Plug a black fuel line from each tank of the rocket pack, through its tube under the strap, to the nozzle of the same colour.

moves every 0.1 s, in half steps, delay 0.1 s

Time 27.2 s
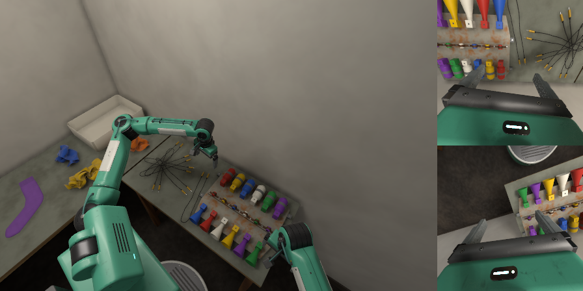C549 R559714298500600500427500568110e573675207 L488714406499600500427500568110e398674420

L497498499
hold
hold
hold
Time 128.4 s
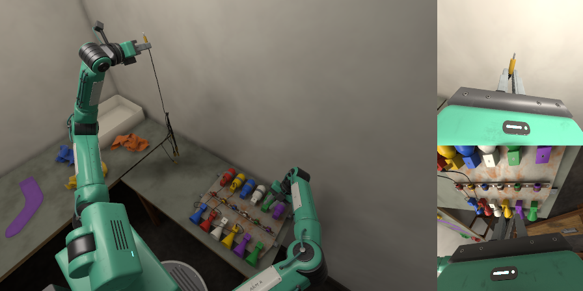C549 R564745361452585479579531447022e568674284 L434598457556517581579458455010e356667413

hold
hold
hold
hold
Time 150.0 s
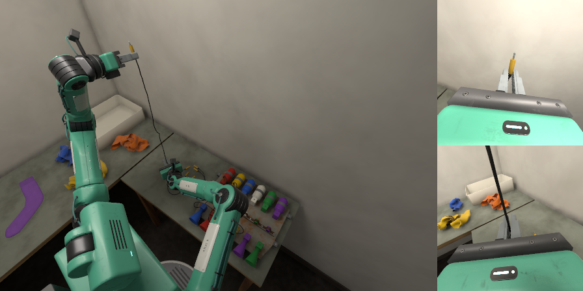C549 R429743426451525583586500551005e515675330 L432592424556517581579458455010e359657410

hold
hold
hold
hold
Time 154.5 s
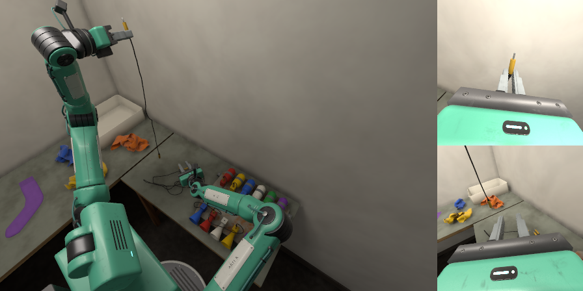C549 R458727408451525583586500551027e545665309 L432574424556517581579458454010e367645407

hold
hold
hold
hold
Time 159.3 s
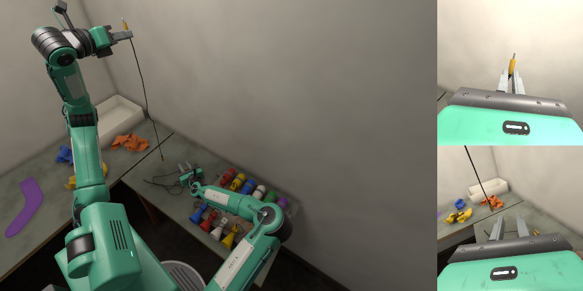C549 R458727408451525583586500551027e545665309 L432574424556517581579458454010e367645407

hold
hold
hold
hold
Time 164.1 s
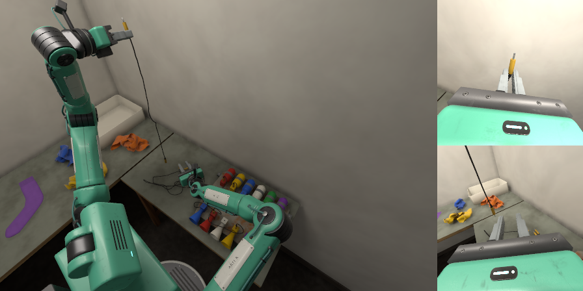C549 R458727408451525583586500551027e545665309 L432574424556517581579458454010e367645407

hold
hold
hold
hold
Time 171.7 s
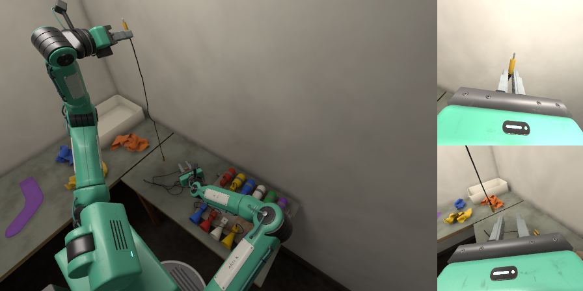C549 R458727408451525583586500551027e545665309 L432574424556517581579458454010e367645407

hold
hold
hold
hold
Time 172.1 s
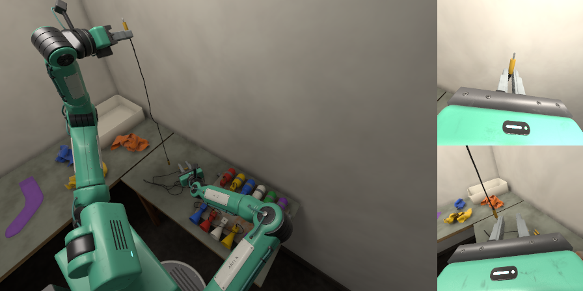C549 R458727408451525583586500551027e545665309 L432574424556517581579458454010e367645407

hold
R529500487491498505500 L487516513
R560502475480498510500 L475534532
R584504468464496515500 L469542542e454552514
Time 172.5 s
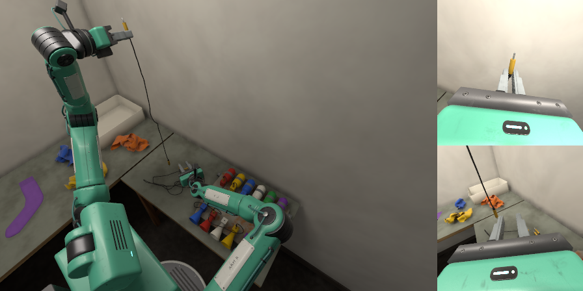C549 R460727407450527582586502551027e547665307 L431575425556517581579458455010e366647407

R589504462453496519500 L468542540
R593504460447496520500 L467542539
R595506459444498520500 L467542539
R596506461445502517500 L467544541
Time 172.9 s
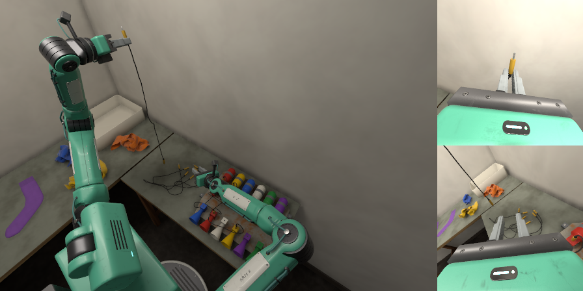C549 R478728400444544570583529548027e558663293 L424585435556517581578458454010e357657409

R595506459444504515500 L467544541
R593504460443504511500 L468540540
R596504458442506509500 L471546536
R596506458443508506500 L479568527
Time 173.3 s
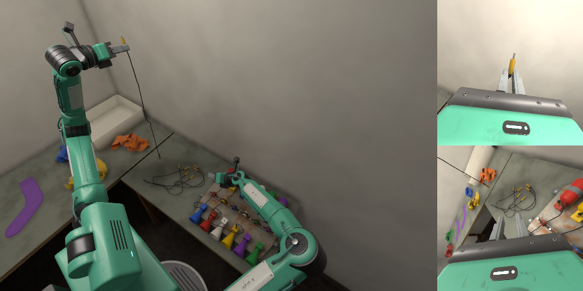C549 R498730392439562549579554529027e560655285 L417595444556517581578458454010e348668410

R595510459444510504500e492492507 L491594517
R595518459442512500500e504518511 L501614509498502504500
R594528458442512497500e512540516 L512622500494504509500
R594538458443514495500e513554522 L533624485486508520500
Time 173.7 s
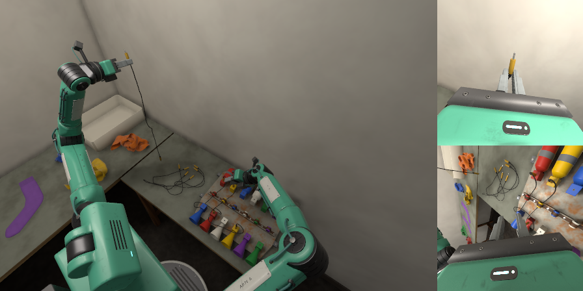C549 R519732384440576525578563498027e559652285 L415614449556518581579458454010e335682406

R592546459443516490500e512562528 L553618468480510529500
R588554461443516487500e511570533 L572606452476514533500
R582560462445516486500e507576538 L580596442476516533500
R576568463454514486500e506580534 L584590438475516532500
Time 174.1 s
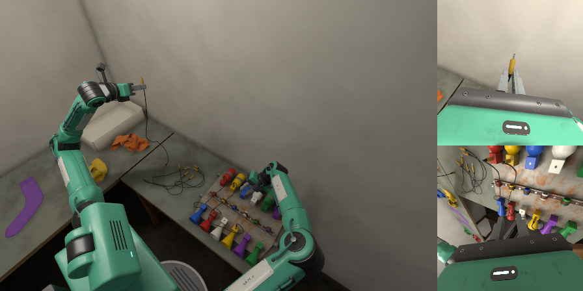C549 R538741376445584498579551465027e562664288 L424639444557537573582467454010e331686404

R571570467463510485500e501574532 L585588435475516532500
R562564472478506490500e501562525 L585588435476518531500
R549552480e505556509 L583586436477518528500e564480532
R520534498e502544511 L580586435476518526500
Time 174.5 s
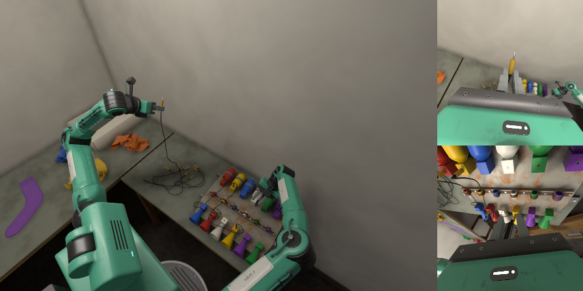C549 R553755370452585479579532447027e563678293 L442659431553562558583477449010e343683411

R491520512 L582584434474520527500
R475512524 L581586437474520527500
R473514525 L581588437475520524500
R475514524 L583586436476522522500
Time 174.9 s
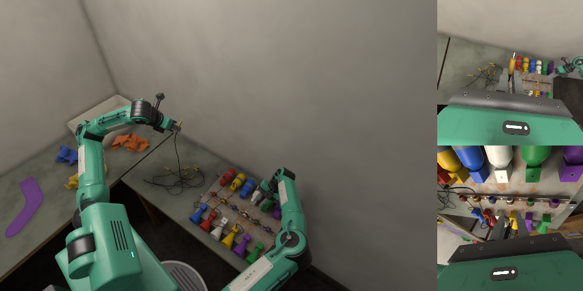C549 R554761372452585479579531447027e563684296 L460677419545581538579483441010e358680417

R477512521 L581584437474522523500
R476512522 L582584434474522523500e597512518
R476514522 L580584435476522522500
R474514523 L580584435475522520500
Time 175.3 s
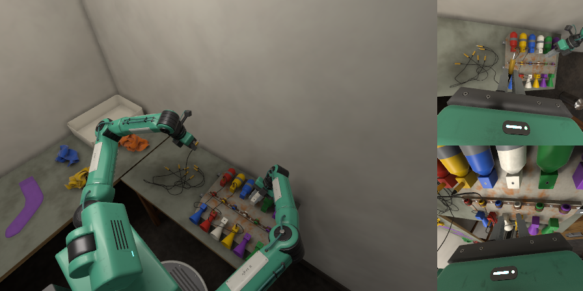C549 R549764377452585479579531447027e559687301 L477696406534593515572484432010e377683422

R476514522 L578584436474522518500
R475516517 L578584436474522518500
R476520514 L577582437473522517500e601542493
R474522511 L578582436473522517500e598546488
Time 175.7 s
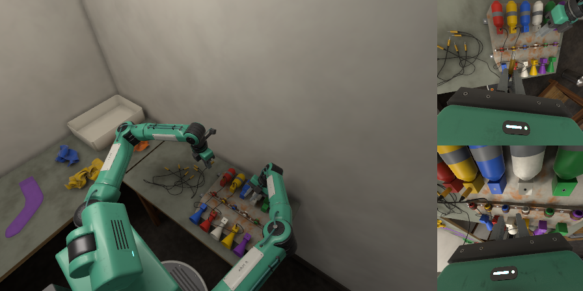C549 R544767382452585479579531447027e555690306 L494714393521597492563480425010e399689423

R474524507 L576584436472522515500e596548482
R478526502 L569590440477518512500
R477528497 L559596443484512508500
R478528495 L546606449491506505500
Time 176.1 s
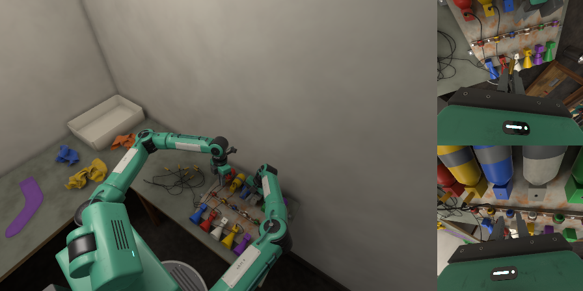C549 R539773384452585479579531447027e553694308 L510733380507595470553471420010e418699420

R479530492 L533614454
R480528491 L523616460e526556482
R483526491 L516612465501494497500
R490514495 L505602466501468497500
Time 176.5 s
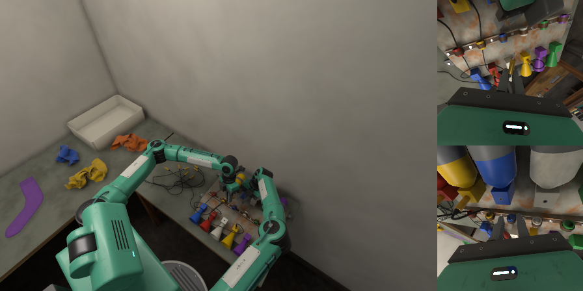C549 R534780383452585479579531447027e553696308 L518757371503594466552470420010e428712415

R496504498 L497592464501442497500
L493568469500440500500
L493548476500454500500
L497524488500474500500
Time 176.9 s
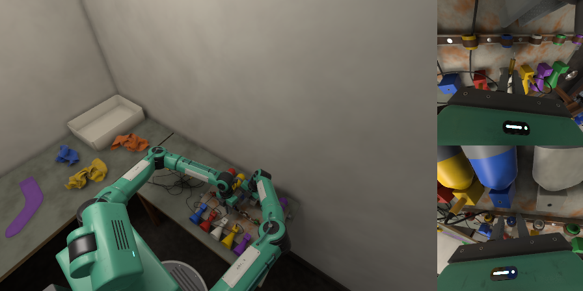C549 R533782383452585479579531447027e553697308 L518777364514594469574469440010e424723414

L499508494
hold
hold
hold
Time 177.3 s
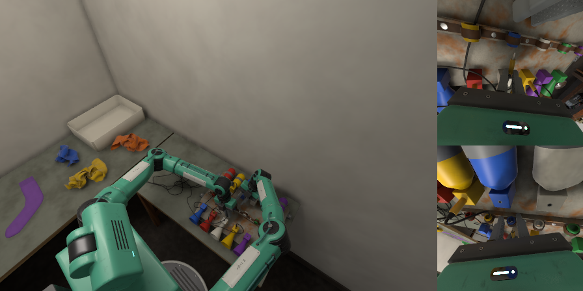C549 R533782383452585479579531447027e553697308 L518780362518594471581469449010e423725414

hold
hold
R498498497 L497498502
R496498498 L495500503
L495500503
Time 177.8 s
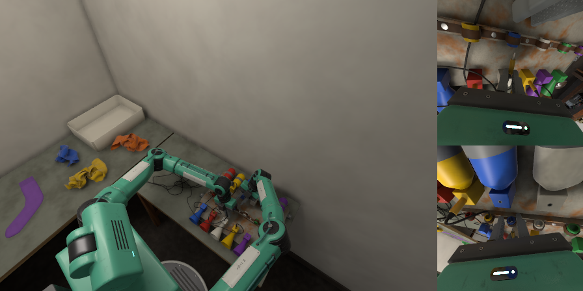C549 R533782383452585479579531447027e553697308 L518780363518594471581469449010e423725414

hold
hold
hold
hold
R499498498
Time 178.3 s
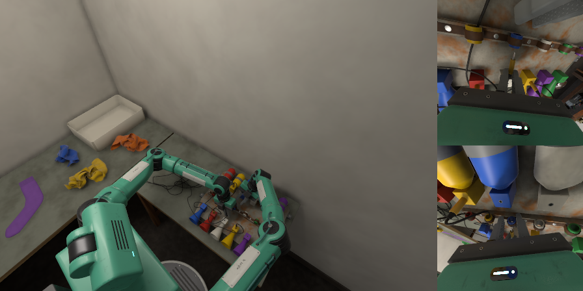C549 R533782383452585479579531447027e553697308 L518780363518594471581469449010e422725414

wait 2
R498500497 L499500498502500499500
R494508494 L502508499505500497500
R488516491 L505516501506498494500
R485520490498500501500 L509516506508498493500
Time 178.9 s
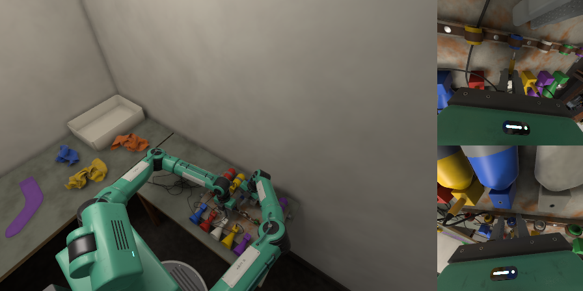C549 R532783383452585479579531447027e553698308 L518782363519594473580469449010e422726414

R487518489 L510514513512498493500e504496500
R490510492 L512512516512498493500
L515506517511500491500
L514502520
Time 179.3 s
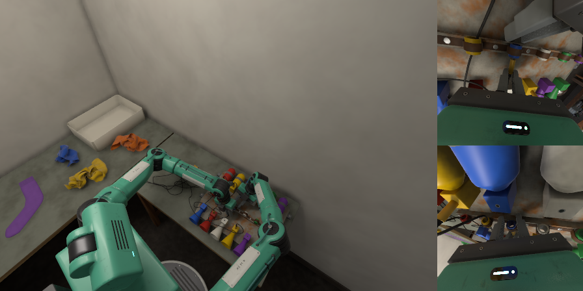C549 R530786381452585478579531447027e553699308 L520785366524595480579469448010e422726414

R499498498 L511498519503500498500
L513498518
L512498516
hold
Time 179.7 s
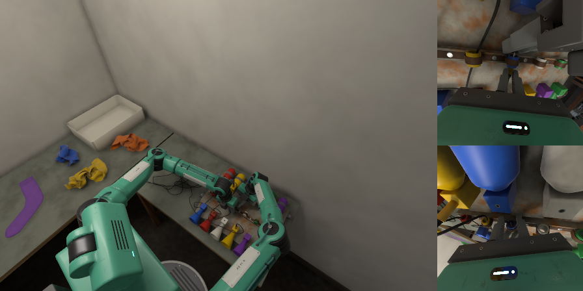C549 R530786381452585478579531447027e553699308 L523785371526595483579469447010e423725414

L501498502
hold
R498498497500500500473
hold
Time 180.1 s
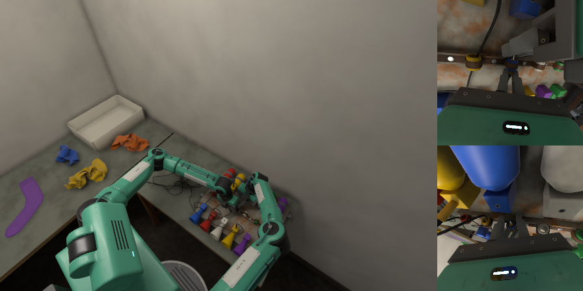C549 R530786381452585478579531447027e553699308 L524785372526595483579469447010e423725414

R499498498
hold
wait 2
L499498498500500500516
hold
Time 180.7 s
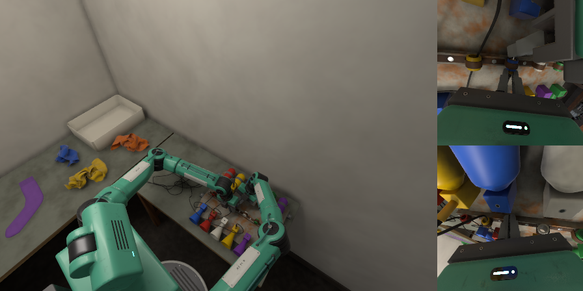C549 R530786381452585478579531447002e553700308 L524785372526595483579469447010e423725414

hold
hold
L495484499510496494500
L485458502526490482500
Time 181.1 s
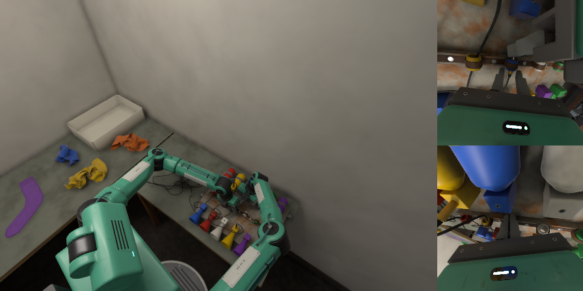C549 R530786381452585478579531447002e553700308 L524785372526595483579469447026e423725414

R503498501503502498500 L478436506543484471500
R509498511508502493500 L476430507553480463500
R515500517518506487500e506482494 L490440518560476459500
R515504521530512480500 L514464538561476458500
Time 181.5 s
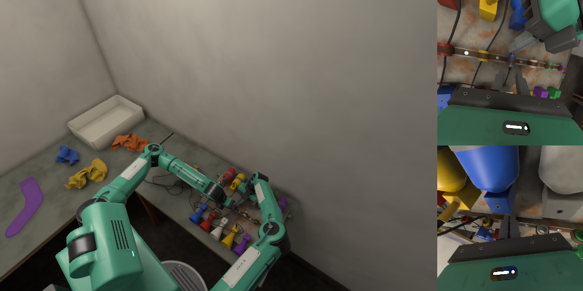C549 R531786382453586481579531447002e554699308 L520774373544589512578469446026e419719417

R517504520537516473500 L536496544549482466500
R516504518539516472500 L545532536526490482500
R516498518533514478500 L542550526
R513490518522508487500 L535552516
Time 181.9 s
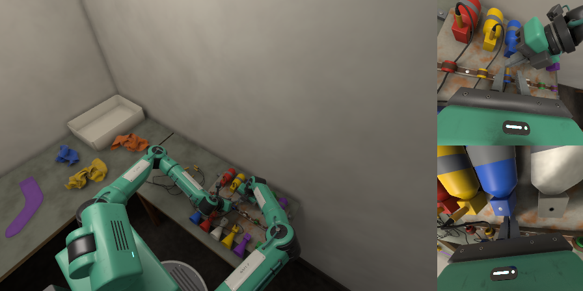C549 R534787387468594507579530446002e559689302 L526773381558568545578469446026e423723414

R508486514512504493500 L524536509
R503492505 L510516501
R500496500
L497498499
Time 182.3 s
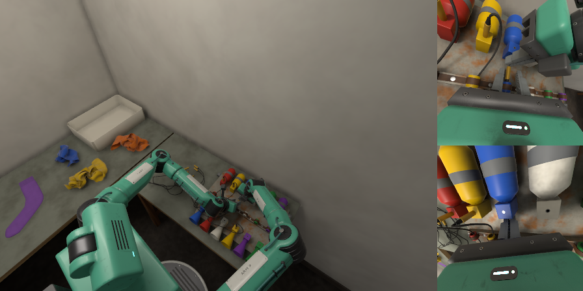C549 R536786390475595518579531447002e560685300 L531781383558567546578469446026e426727412

hold
hold
hold
L501504502
L504512502498500501500
